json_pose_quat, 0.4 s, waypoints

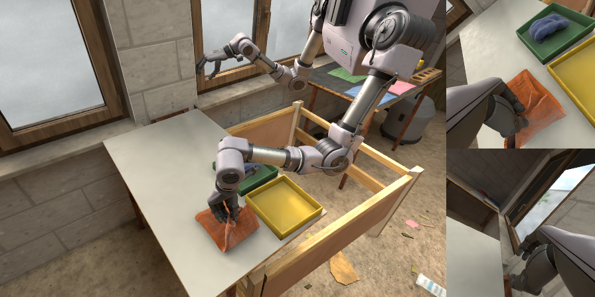R 529 -294 282, 42 1 -91, 90 13 42, 36, tips 15 21 124, 23 72 125, 5 72 125, -13 73 121, -33 73 110. L 461 365 92, -27 38 -88, -49 73 47, 0, tips 14 -36 124, 21 -49 125, 5 -51 126, -11 -47 121, -28 -49 109. Base. Camera 523 845 759, -5 -78 -63, -100 7 0
{"right": {"position": [0.529, -0.294, 0.282], "rotation": [0.159, 0.645, 0.733, 0.145], "gripper": 0.036, "thumb": [0.015, 0.021, 0.124], "index": [0.023, 0.072, 0.125], "middle": [0.005, 0.072, 0.125], "ring": [-0.013, 0.073, 0.121], "little": [-0.033, 0.073, 0.110]}, "left": {"position": [0.461, 0.365, 0.092], "rotation": [0.076, 0.284, -0.928, -0.229], "gripper": 0.000, "thumb": [0.014, -0.036, 0.124], "index": [0.021, -0.049, 0.125], "middle": [0.005, -0.051, 0.126], "ring": [-0.011, -0.047, 0.121], "little": [-0.028, -0.049, 0.109]}, "base": [0.000, 0.000, 0.000]}

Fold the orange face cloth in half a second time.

{"right": {"position": [0.529, -0.295, 0.282], "rotation": [0.159, 0.645, 0.734, 0.146], "index": [0.023, 0.072, 0.126], "middle": [0.005, 0.073, 0.125], "little": [-0.033, 0.072, 0.110]}, "left": {"position": [0.490, 0.321, 0.070], "rotation": [0.109, 0.267, -0.896, -0.337], "thumb": [0.020, -0.078, 0.101], "index": [0.019, -0.027, 0.113], "middle": [0.005, -0.038, 0.119], "ring": [-0.010, -0.047, 0.121]}}
